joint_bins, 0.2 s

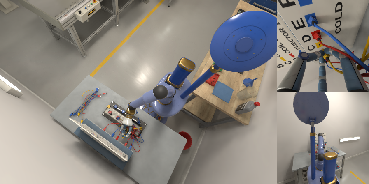R joints 15 30 -22 127 122 67 74, 589 -127 196, 91 28 -29, -41 63 -66, 3, tips 0 -3 143, 13 5 146, -11 4 146. Torso joints 559. Base. Camera 625 -59 1315, -35 -15 -92, -54 84 7

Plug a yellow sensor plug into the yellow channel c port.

127 133 130 122 131 126 130 9 128 128 128 128 128 129 127 128 129 128 128 128 128
